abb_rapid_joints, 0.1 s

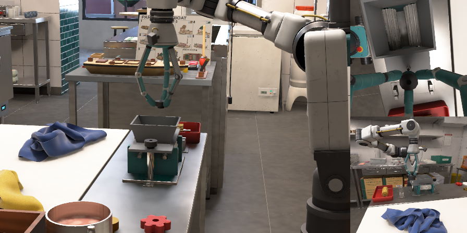R joints 114 32 -90 106 -73 95 -74, 446 -31 1004, 0 0 -100, 85 -53 0, 23, tips 0 -18 198, 15 10 199, -16 10 198. Torso joints 265. Base. Camera 83 1391 1309, 22 -95 -23, -97 -23 2
MoveAbsJ [114.5,31.7,-90.3,105.6,-73.0,94.9,-73.7], vmax, fine, tool0;
g_MoveTo 23.5;
Set_thumb [0.0,-17.9,198.2];
Set_index [15.2,9.5,198.6];
Set_middle [-16.0,9.5,198.5];
Set_torso [265.2];
Set_base [0.0,0.0,0.0];

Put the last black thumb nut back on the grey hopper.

MoveAbsJ [111.3,32.1,-91.6,107.3,-76.2,92.5,-81.4], vmax, fine, tool0;
g_MoveTo 8.9;
Set_thumb [0.0,-4.8,194.0];
Set_index [-4.5,-1.8,190.6];
Set_middle [2.6,-1.8,191.2];
Set_torso [268.1];
Set_base [0.2,0.0,0.0];
